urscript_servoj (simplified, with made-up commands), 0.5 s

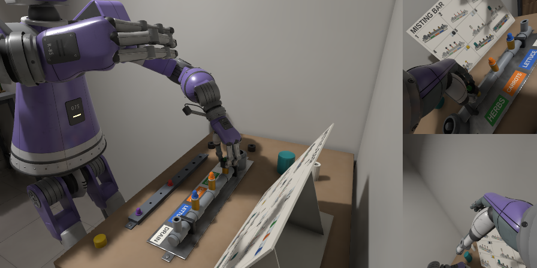R joints 37 57 -9 127 -88 35 -125, 416 -106 1315, 4 97 -24, 95 4 30, 96, tips 15 -12 123, 21 106 124, 4 106 125, -13 107 122. L joints 36 60 -45 116 44 -55 25, 419 213 937, 0 1 -100, -91 41 0, 24, tips 15 -26 124, 24 -65 125, 6 -65 125, -10 -40 59. Torso joints 529. Base. Camera 712 -427 1356, -46 78 -42, 87 49 -4
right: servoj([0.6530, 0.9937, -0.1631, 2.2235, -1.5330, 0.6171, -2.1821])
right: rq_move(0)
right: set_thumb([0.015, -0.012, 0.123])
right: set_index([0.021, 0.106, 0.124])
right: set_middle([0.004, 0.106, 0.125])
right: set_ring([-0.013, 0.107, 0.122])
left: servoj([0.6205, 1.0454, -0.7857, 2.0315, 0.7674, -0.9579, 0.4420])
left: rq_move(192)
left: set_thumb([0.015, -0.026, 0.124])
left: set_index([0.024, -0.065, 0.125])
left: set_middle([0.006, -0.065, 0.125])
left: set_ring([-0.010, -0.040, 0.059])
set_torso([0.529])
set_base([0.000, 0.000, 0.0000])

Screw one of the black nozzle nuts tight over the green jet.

right: servoj([0.6554, 0.9933, -0.1649, 2.2238, -1.5352, 0.6176, -2.1800])
left: servoj([0.9294, 1.0196, -1.0051, 1.6688, 1.6702, -1.0188, -0.9450])
left: rq_move(231)
left: set_thumb([0.017, -0.043, 0.119])
left: set_index([0.023, -0.055, 0.122])
left: set_middle([0.005, -0.056, 0.122])
left: set_ring([-0.010, -0.041, 0.057])
set_base([0.000, 0.000, 0.0002])
